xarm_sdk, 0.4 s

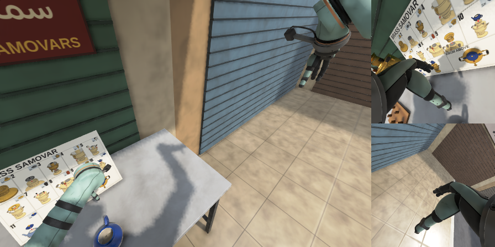R 520 -440 576, 0 0 -100, 50 -87 0, 81, tips 13 -10 103, 18 89 104, 3 90 105. L 460 360 138, 0 0 -100, -24 -97 0, 81, tips 12 11 103, 20 -89 104, 6 -89 105. Base. Camera 111 -10 743, 80 -9 -60, -10 -99 1
right.set_servo_cartesian([519.9, -440.0, 576.5, 179.7, -0.1, 30.0])
right.set_gripper_position(850)
right.move_thumb(12.6, -10.4, 103.3)
right.move_index(17.8, 89.0, 104.3)
right.move_middle(3.4, 89.6, 105.3)
left.set_servo_cartesian([460.1, 360.1, 137.5, -179.9, 0.1, -14.0])
left.set_gripper_position(850)
left.move_thumb(12.4, 10.8, 103.0)
left.move_index(19.8, -88.7, 104.3)
left.move_middle(5.6, -89.3, 105.3)
base.move(0.0, 0.0, 0.0)

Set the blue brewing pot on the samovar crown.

right.set_servo_cartesian([519.2, -436.2, 578.0, 179.7, 0.0, 30.0])
right.move_thumb(12.6, -10.3, 103.3)
left.set_servo_cartesian([459.6, 362.6, 136.7, -180.1, 0.1, -14.0])
left.move_thumb(12.4, 11.1, 103.6)
left.move_index(19.7, -88.8, 104.2)
left.move_middle(4.9, -90.0, 105.6)
base.move(3.3, -14.7, 1.5)
